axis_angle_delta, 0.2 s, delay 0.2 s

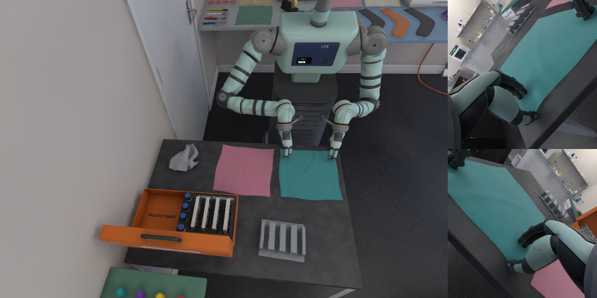R 439 -98 13, 2 1 -100, 99 11 2, 35, tips 13 16 104, 18 64 105, 4 64 105. L 434 101 13, 3 0 -100, -99 10 -3, 36, tips 12 -15 104, 18 -63 105, 3 -63 105. Base. Camera 1159 -224 1010, -58 -14 -80, -12 99 -8

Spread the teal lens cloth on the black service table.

right position: 0.0 0.0 -0.2; rotation: -0.39 -0.92 -0.08 0.2; gripper: 1.5; thumb: 0.0 0.4 0.0; index: 0.0 -0.7 0.0; middle: 0.0 -0.6 0.0
left position: 0.0 0.0 -0.2; rotation: 0.08 -1.00 -0.01 0.1; gripper: 1.4; thumb: 0.0 -0.5 0.0; index: 0.0 0.7 0.0; middle: 0.0 0.7 0.0
base: 0.0 0.0 0.0
